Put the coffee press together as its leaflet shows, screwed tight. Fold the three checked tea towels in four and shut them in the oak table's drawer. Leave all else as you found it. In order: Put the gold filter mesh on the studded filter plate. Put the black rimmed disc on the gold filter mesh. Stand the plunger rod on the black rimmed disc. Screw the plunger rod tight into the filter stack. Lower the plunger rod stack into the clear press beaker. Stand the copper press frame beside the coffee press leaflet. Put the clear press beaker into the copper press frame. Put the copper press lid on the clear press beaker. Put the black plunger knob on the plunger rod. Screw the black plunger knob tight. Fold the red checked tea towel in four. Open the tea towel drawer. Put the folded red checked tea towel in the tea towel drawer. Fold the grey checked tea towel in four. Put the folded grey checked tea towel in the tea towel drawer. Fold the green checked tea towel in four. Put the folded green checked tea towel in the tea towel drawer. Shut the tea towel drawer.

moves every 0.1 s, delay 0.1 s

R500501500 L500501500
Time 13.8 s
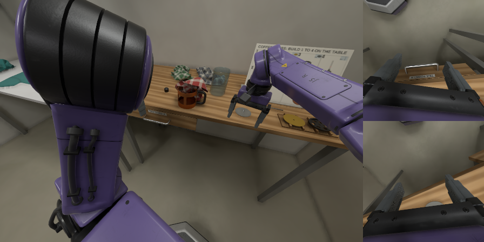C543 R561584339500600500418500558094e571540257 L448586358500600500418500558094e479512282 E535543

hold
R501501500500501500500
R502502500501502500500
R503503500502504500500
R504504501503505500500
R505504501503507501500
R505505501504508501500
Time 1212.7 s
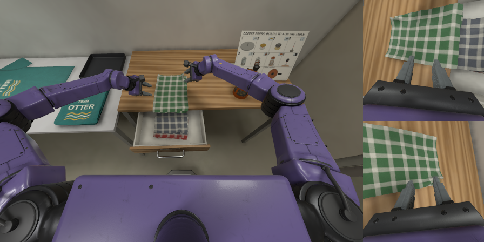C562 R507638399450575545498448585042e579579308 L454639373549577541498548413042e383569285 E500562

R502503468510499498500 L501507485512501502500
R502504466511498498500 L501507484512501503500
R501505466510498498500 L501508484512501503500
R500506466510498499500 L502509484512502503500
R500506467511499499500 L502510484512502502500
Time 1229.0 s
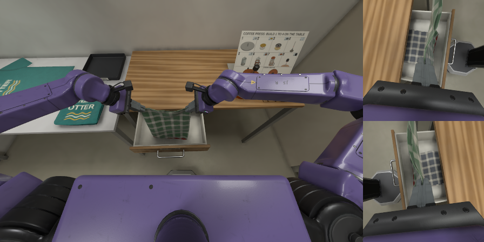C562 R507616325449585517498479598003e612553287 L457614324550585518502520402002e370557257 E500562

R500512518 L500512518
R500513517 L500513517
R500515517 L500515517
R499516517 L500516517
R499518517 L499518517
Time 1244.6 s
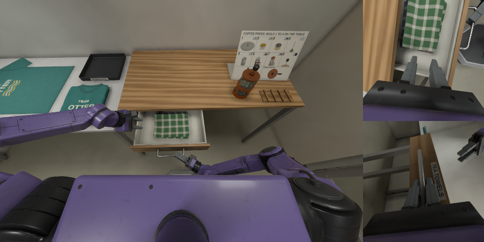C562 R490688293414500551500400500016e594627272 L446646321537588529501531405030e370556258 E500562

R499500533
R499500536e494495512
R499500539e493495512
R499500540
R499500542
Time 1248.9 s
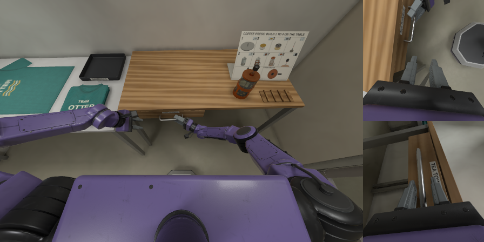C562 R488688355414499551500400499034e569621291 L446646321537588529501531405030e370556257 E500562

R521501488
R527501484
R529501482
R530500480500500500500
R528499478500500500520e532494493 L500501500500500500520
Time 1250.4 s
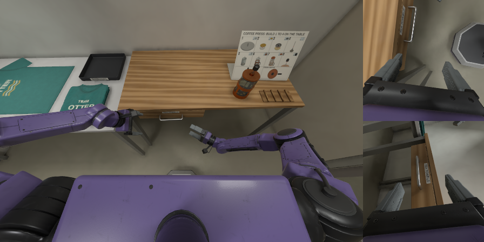C562 R515681329414501551499400500094e603610283 L446646321537588529501531405092e370556258 E500562

hold
hold
hold
hold
hold
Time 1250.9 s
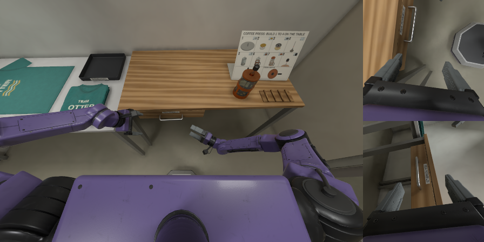C562 R515681328414500551500400500094e604610283 L446646321537588529501531405092e370556257 E500562

hold
hold
hold
hold
hold
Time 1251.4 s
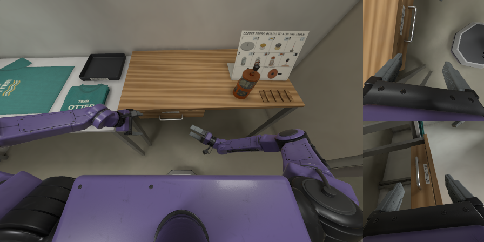C562 R515681328414500551500400500094e604610283 L446646321537588529501531405092e370556258 E500562

done
